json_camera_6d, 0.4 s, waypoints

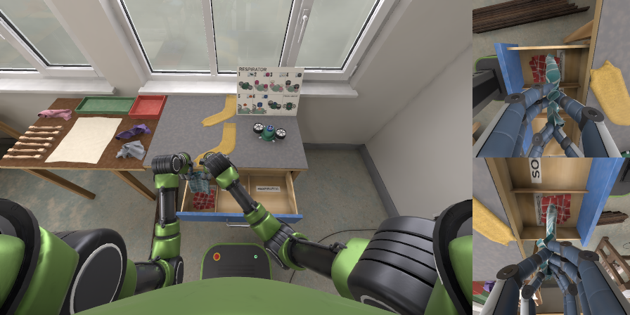R -152 83 806, -36 52 78, 7 85 -53, 0, tips 0 -8 144, 12 3 146, -12 3 147. L -221 86 815, 6 53 84, 14 -84 52, 0, tips 0 9 146, 12 -3 146, -12 -3 147. Base. Head 0 57. Camera 1601, 0 -54 -84
{"right": {"position": [-0.152, 0.083, 0.806], "rotation": [0.930, 0.135, 0.343, 0.072, 0.846, -0.528], "gripper": 0.000, "thumb": [0.000, -0.008, 0.144], "index": [0.012, 0.003, 0.146], "middle": [-0.012, 0.003, 0.147]}, "left": {"position": [-0.221, 0.086, 0.815], "rotation": [-0.988, -0.091, 0.125, 0.144, -0.841, 0.522], "gripper": 0.000, "thumb": [0.000, 0.009, 0.146], "index": [0.012, -0.003, 0.146], "middle": [-0.012, -0.003, 0.147]}, "base": [0.000, 0.000, 0.000], "head": [0.002, 0.999]}

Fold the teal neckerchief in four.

{"right": {"position": [-0.150, 0.065, 0.815], "rotation": [0.934, 0.125, 0.334, 0.072, 0.851, -0.521], "gripper": 0.000, "thumb": [0.000, 0.003, 0.139], "index": [0.012, -0.004, 0.142], "middle": [-0.012, -0.006, 0.142]}, "left": {"position": [-0.219, 0.068, 0.823], "rotation": [-0.987, -0.087, 0.132, 0.144, -0.845, 0.514], "gripper": 0.000, "thumb": [0.000, -0.020, 0.129], "index": [0.012, 0.017, 0.135], "middle": [-0.012, 0.018, 0.135]}, "base": [0.000, 0.000, 0.000], "head": [0.002, 0.999]}
